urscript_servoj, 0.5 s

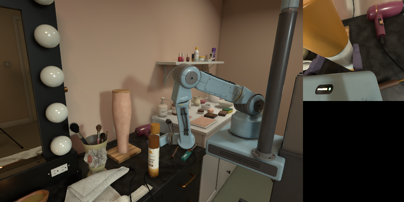R joints -61 63 -6 130 -154 93 -14, 441 285 115, 97 1 -25, 1 -100 0, 72. Torso joints 568. Base. Camera -147 991 555, 65 -72 -24, -74 -67 1
servoj([-1.0645, 1.1025, -0.1060, 2.2681, -2.6903, 1.6294, -0.2382])
rq_move(0)
set_torso([0.568])
set_base([0.000, 0.000, 0.0000])

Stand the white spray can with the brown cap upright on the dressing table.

servoj([-1.0741, 1.0590, -0.1072, 2.3125, -2.6860, 1.6300, -0.2384])
